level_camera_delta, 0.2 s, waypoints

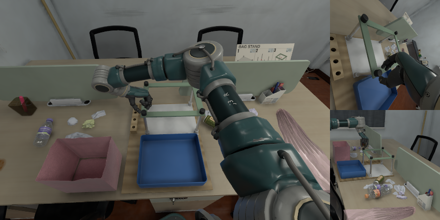R -101 481 425, 18 96 -21, 74 1 68, 25, tips 15 27 124, 24 67 126, 7 66 126, -9 40 66, -21 39 59. Base. Head -24 49. Camera 1467, 0 76 65, 100 0 0

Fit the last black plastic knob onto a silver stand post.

R500498502508500506492t500504500i500494500m500494500r500500499l500500500 B500500500
